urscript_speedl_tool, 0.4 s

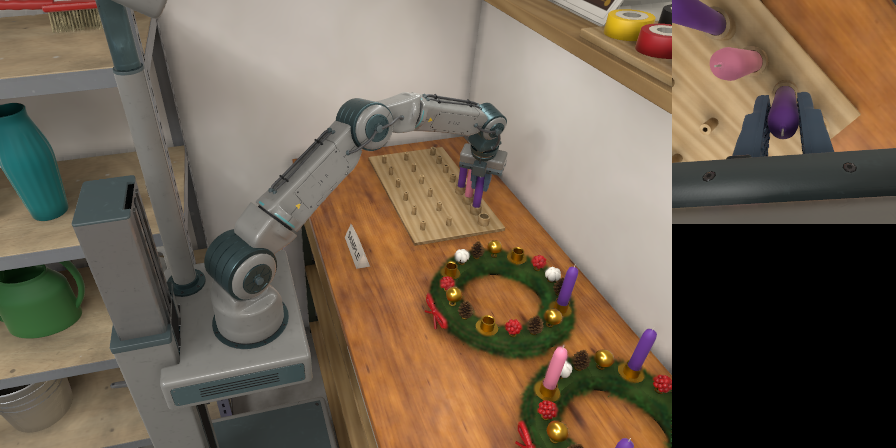R 374 805 1207, 11 97 23, 90 0 -44, 21. Base. Camera 909, -1 61 79, 100 2 0

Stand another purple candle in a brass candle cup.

speedl(in_tool([-0.041, 0.046, -0.120, -0.07, 0.00, 0.24]), a=5)
rq_move(210)
set_base([0.000, 0.000, 0.000])
